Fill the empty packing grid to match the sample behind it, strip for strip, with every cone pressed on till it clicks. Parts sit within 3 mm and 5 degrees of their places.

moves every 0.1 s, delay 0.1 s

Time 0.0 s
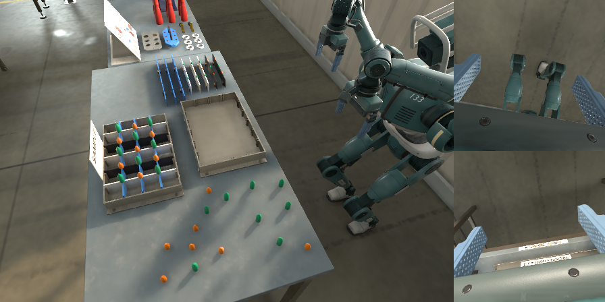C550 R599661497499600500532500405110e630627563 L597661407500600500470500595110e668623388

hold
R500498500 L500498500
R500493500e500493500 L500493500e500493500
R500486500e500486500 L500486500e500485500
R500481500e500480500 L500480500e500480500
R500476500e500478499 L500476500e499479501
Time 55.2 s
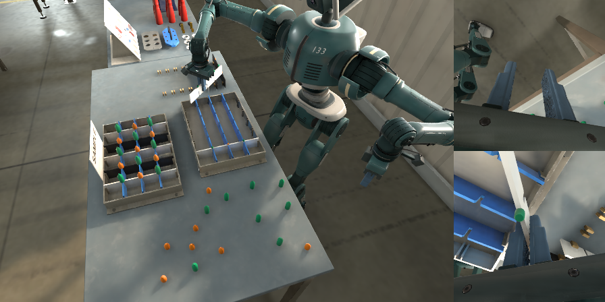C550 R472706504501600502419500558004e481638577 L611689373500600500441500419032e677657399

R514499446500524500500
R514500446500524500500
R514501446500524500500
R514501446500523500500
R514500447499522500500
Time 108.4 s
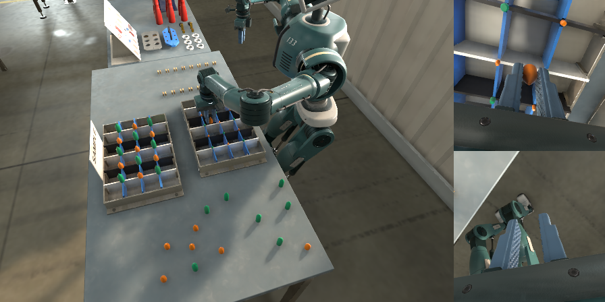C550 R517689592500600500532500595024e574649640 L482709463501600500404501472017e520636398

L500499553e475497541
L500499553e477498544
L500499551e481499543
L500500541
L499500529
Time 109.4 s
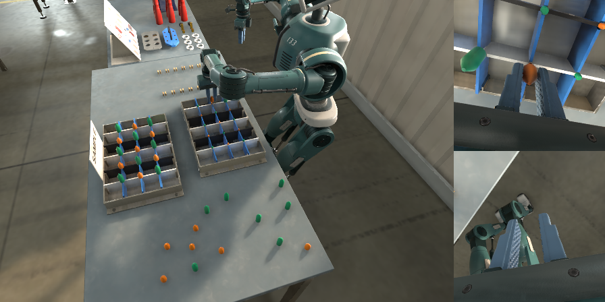C550 R517689592500600500532500595024e574649640 L482710497501600500404501472017e504637427

hold
L500500500
L499502499
L499504499
L499507499
L500508500
L500506500
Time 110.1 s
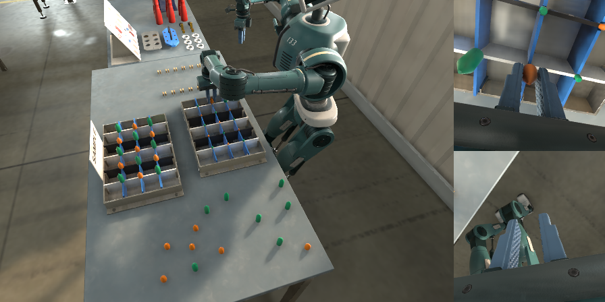C550 R517689592500600500532500595024e574649640 L482713496501600500404501471017e504638427

L500502500
hold
hold
L500505500
L500510500
L500513500
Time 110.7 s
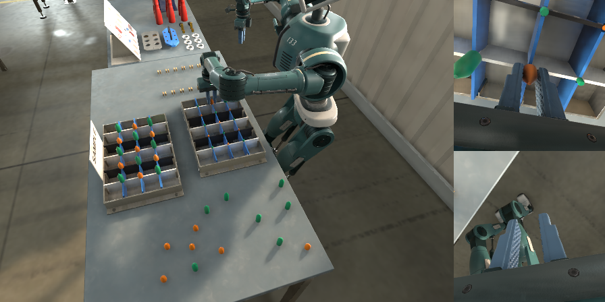C550 R517689592500600500532500595024e574649640 L482714497501600500404501472017e504639427

L500514500
L500508499
L500499499500500499500
L500496498
hold
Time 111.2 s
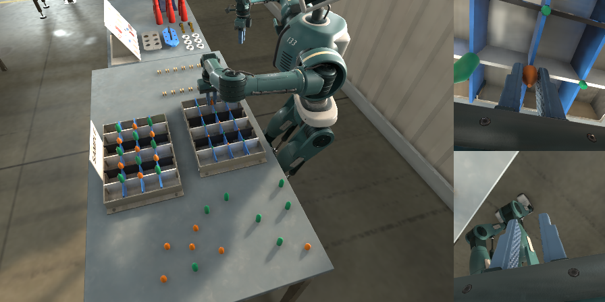C550 R517690592500600500532500595024e574649640 L482715497501600501404501472017e504639427

hold
hold
L500500500499500500510
L500500500500500500508
hold
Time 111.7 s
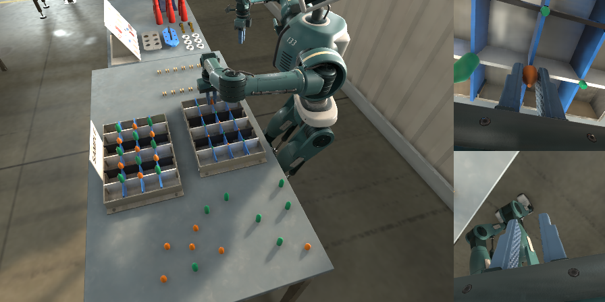C550 R517689592500600500532500595024e574649640 L482715497501600500404501472021e504639427

hold
L501498498499500500507
L503490491
L506483481
L512482467
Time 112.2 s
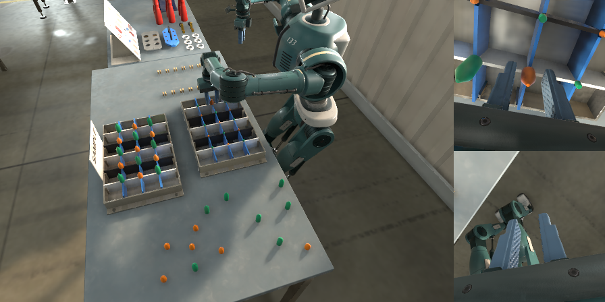C550 R517689592500600500532500595024e574649640 L483711493501600500404501472032e506637423

L519486456
L523492451500500500500e525491453
L525497450e530495451
L525499449e534498453
L525500448e539501454
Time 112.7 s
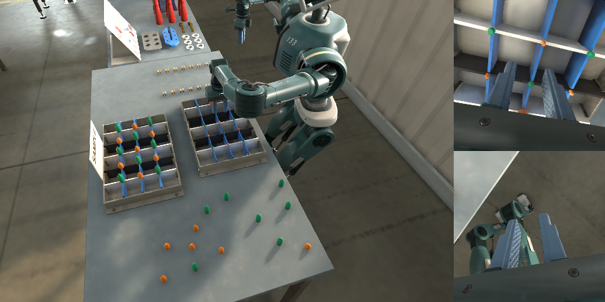C550 R517689592500600500532500595024e574649640 L494707470500600501404500472032e516633403

L525500449e544502456
L525500449
L525499449
L525499449
L525500449
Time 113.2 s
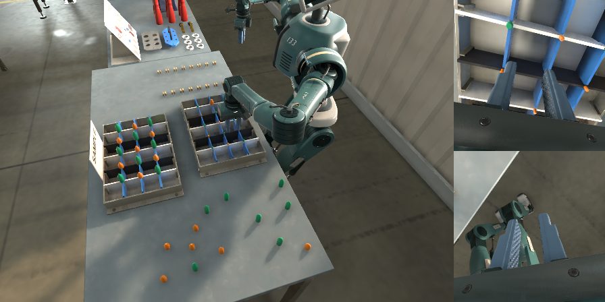C550 R517689592500600500532500595024e574649640 L507706443500600501404501472032e541636380

L526500449
L528500451
L531499453499500500500
L535499455
L539500458
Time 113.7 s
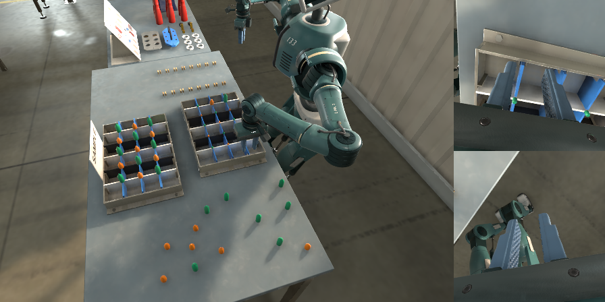C550 R517689592500600500532500595024e574649640 L525706415500600501404500472032e586649370

L544500465e573526517
L547502471e570527526
L544513473
L538523472
L527525476
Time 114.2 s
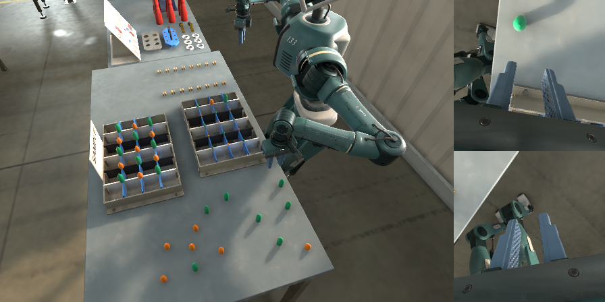C550 R517689592500600500532500595024e574649640 L547711399500600500404500472032e621659384

L516521482e520503515
L507513490
hold
hold
hold
L500512500
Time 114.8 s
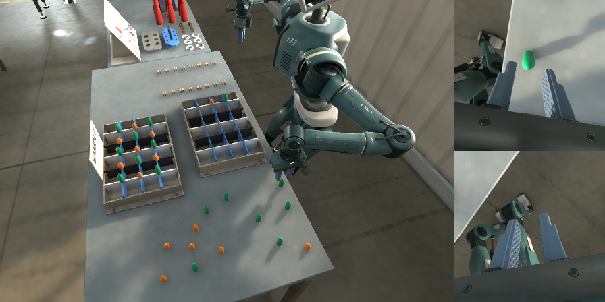C550 R517689592500600500532500595024e574649640 L552716394500600500404500472032e627660388

L500525500
L500529499e498500498
L500526499e498504499
L500515500
L500505500
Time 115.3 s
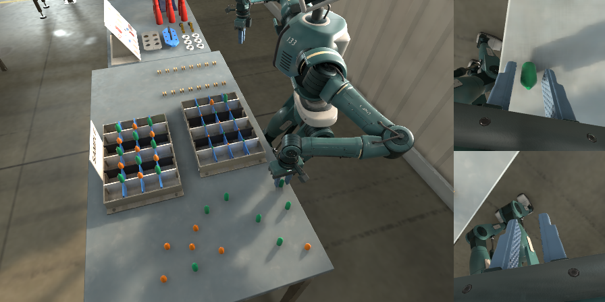C550 R517689592500600500532500595024e574649640 L552728394501600500404500472032e625660387

hold
L500500500500500500468
hold
hold
hold
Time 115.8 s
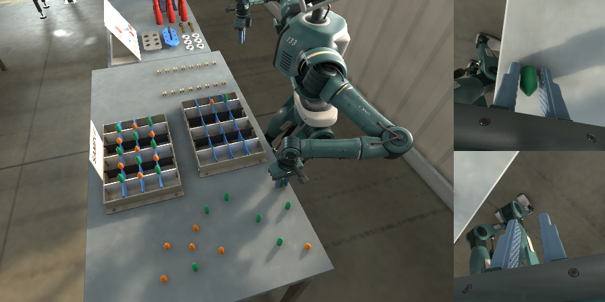C550 R517689592500600500532500595024e574649640 L552729394500600500404500472019e625660387

hold
hold
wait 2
L500486500
L499471500
L495459503e498499498
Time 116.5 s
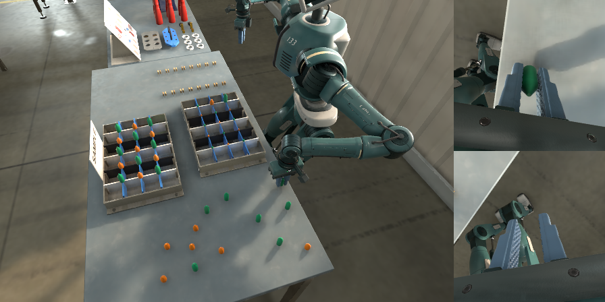C550 R517689592500600500532500595024e574649640 L552723394500600500404500472017e626659388

L488456507e487502491
L472469515e466497476
L458486523e445490466
L453496530e432485467
L454498535e430479473
